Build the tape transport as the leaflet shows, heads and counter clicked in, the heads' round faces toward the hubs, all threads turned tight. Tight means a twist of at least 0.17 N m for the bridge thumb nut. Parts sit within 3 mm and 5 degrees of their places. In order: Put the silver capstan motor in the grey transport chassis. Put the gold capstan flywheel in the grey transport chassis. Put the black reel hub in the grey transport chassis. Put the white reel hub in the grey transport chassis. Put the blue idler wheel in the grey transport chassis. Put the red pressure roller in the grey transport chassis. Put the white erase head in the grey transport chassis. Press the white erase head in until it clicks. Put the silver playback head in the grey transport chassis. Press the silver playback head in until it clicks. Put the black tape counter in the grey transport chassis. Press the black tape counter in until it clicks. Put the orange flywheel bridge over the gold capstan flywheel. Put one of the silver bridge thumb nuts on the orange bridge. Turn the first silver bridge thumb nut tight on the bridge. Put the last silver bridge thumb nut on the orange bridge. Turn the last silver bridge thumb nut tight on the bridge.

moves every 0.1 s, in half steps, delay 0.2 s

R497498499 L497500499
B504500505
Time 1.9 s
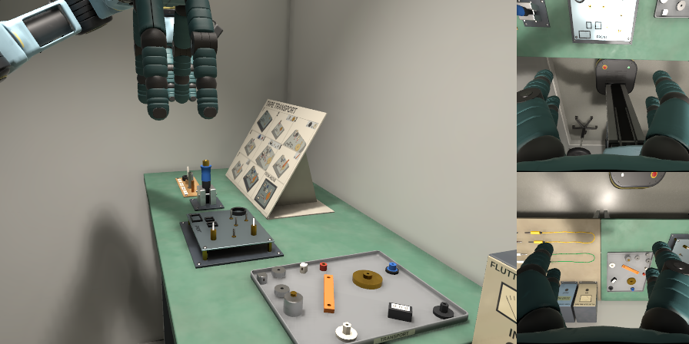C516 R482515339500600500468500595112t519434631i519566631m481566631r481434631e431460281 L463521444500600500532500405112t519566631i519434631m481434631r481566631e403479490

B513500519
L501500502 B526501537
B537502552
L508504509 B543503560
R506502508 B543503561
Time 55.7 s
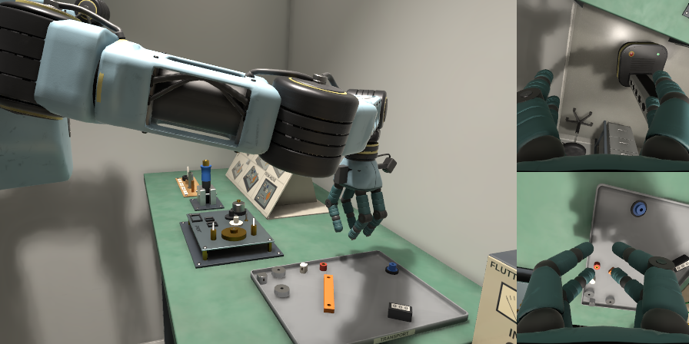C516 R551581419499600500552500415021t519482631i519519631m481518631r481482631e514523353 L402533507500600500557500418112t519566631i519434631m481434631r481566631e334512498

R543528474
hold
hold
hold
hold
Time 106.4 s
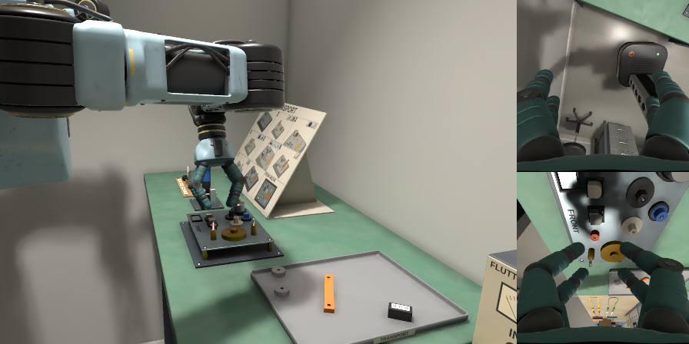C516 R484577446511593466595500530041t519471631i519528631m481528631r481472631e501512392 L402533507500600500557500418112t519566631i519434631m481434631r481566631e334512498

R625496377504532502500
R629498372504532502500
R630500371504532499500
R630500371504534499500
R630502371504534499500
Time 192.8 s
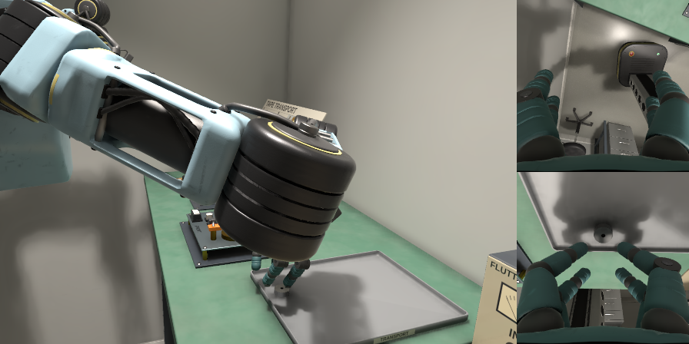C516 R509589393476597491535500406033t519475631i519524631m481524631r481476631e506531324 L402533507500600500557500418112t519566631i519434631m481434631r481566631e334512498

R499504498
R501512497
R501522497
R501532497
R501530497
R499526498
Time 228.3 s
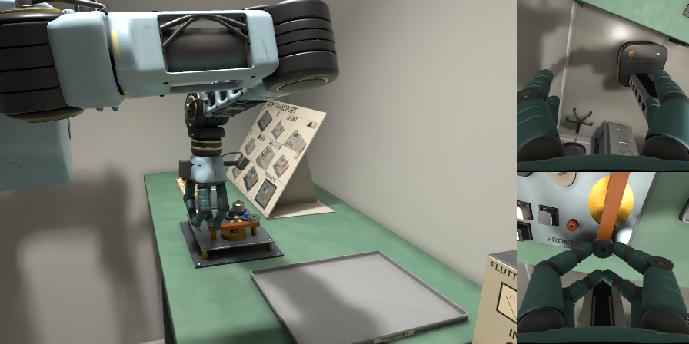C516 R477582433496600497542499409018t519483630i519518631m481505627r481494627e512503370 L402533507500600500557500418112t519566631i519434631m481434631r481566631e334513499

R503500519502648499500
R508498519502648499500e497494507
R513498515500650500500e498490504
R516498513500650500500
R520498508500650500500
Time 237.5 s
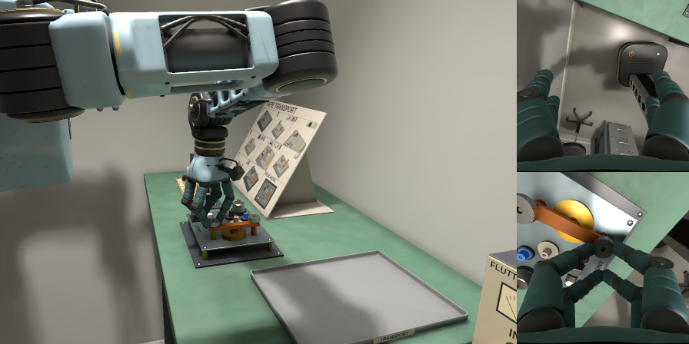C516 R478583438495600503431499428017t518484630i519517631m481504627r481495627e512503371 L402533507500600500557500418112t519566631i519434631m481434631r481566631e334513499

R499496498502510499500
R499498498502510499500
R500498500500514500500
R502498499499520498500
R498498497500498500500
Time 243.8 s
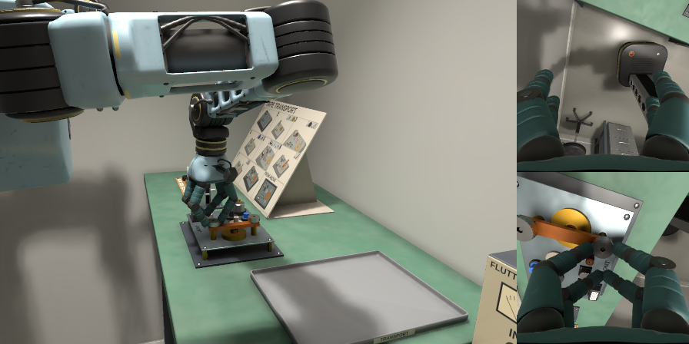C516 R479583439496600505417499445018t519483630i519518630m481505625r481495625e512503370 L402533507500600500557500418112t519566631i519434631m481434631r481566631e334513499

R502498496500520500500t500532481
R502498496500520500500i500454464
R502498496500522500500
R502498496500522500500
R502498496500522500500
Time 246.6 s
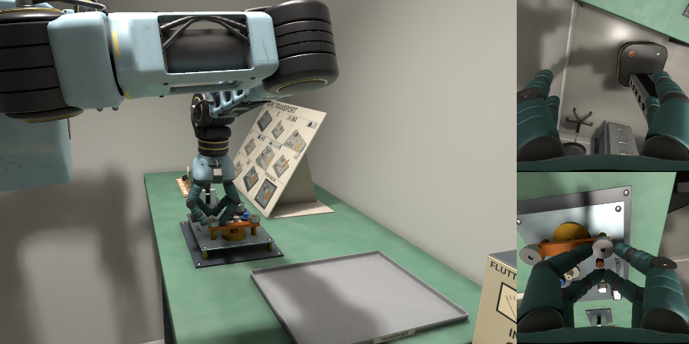C516 R480582439497600506402499480022t517481630i519520630m481507627r481493627e512503370 L402533507500600500557500418112t519566631i519434631m481434631r481566631e334513499

Ri500501500m500507502r500493502
Rt501498500i500501500m500511503r500490503
Rt501498501i500501501m500512504r500489504
Rt501498501i500502501m500509503r500491503
Rm500506502r500494502
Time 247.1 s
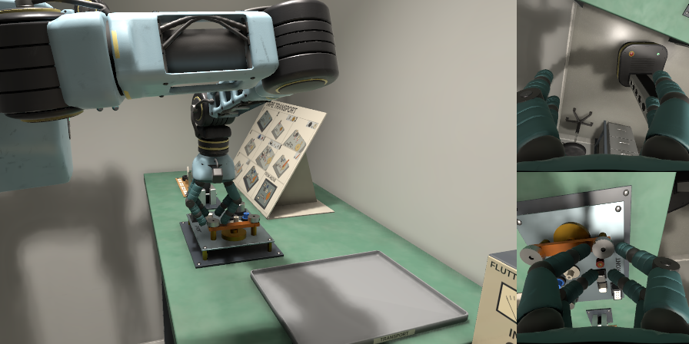C516 R480582439497600506402499480028t518478630i519522630m481516629r481485628e512503370 L402533507500600500557500418112t519566631i519434631m481434631r481566631e334513499

Rr500496501
hold
Rr500498500
Rm500501500
Rt500499500
R499498498t500495500i500504500m500505500r500496500
R498488497r500496500
R498474497
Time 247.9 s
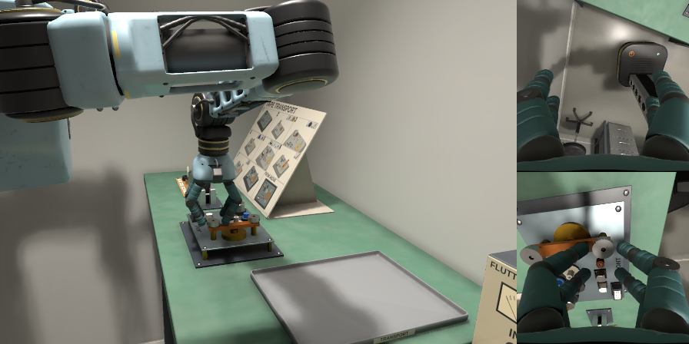C516 R481582439497600506402499480031t518476631i519524631m481523631r481476631e512503370 L402533507500600500557500418112t519566631i519434631m481434631r481566631e334513499

R499448496
R504422495502496499500
R514402488499482498500
R525396476496464498500
R539408462493444497500
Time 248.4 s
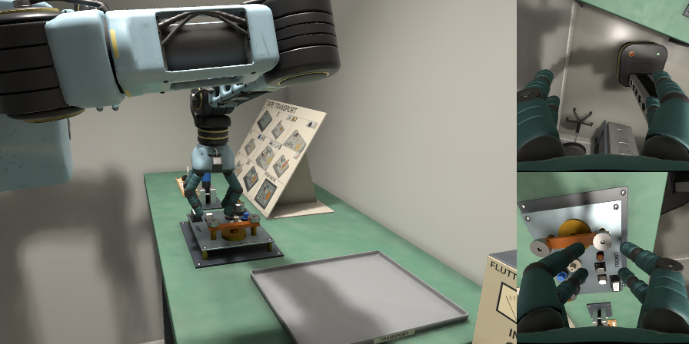C516 R480575439498600506402499480040t518472631i519528631m481528631r481472631e512500369 L402533507500600500557500418112t519566631i519434631m481434631r481566631e334513499

R550428452492430496500e503470450
R548454456494434494500
R536478464494448494500
R522490478497468495500
hold
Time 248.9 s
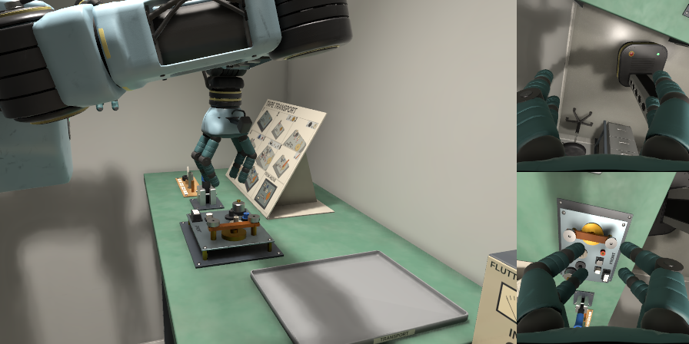C516 R488559432499600502415500447040t518472631i519528631m481528631r481472631e513493359 L402533507500600500557500418112t519566631i519434631m481434631r481566631e335513499

hold
hold
hold
hold
hold
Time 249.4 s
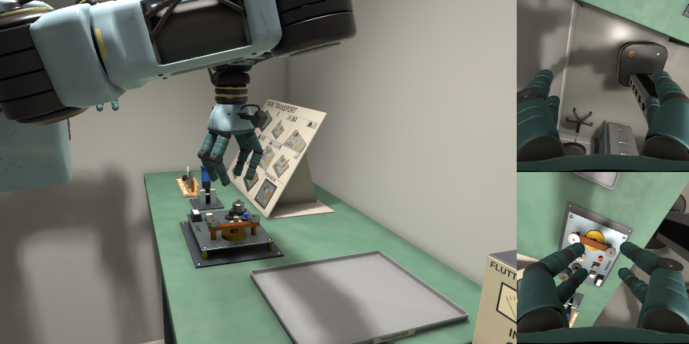C516 R491557430501600500423501436040t518472631i519528631m481528631r481472631e513493357 L402533507500600500557500418112t519566631i519434631m481434631r481566631e335513499

hold
hold
hold
hold
hold
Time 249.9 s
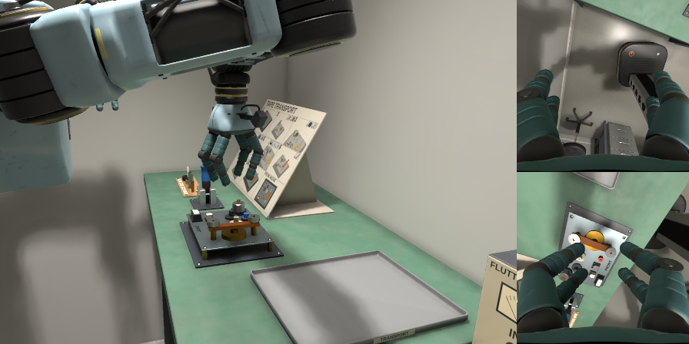C516 R491558430501600500423501436040t518472631i519528631m481528631r481472631e513493357 L402533507500600500557500418112t519566631i519434631m481434631r481566631e335513499

hold
hold
hold
hold
hold
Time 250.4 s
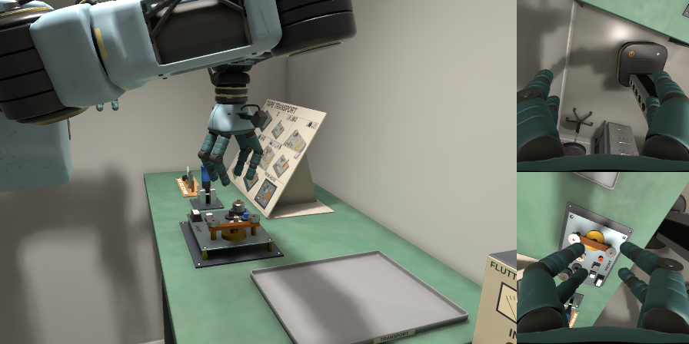C516 R491558430501600500423501436040t518472631i519528631m481528631r481472631e513493357 L402533507500600500557500418112t519566631i519434631m481434631r481566631e335513499

done
